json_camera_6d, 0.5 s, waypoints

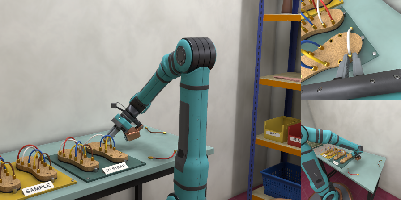R -198 178 1871, -68 73 -9, -39 -25 89, 10. Camera 627, 1 -98 -21
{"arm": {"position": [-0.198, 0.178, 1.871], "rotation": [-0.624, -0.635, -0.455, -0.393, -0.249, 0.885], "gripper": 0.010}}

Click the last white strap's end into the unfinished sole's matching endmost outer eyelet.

{"arm": {"position": [-0.200, 0.181, 1.871], "rotation": [-0.656, -0.602, -0.455, -0.394, -0.242, 0.887], "gripper": 0.000}}
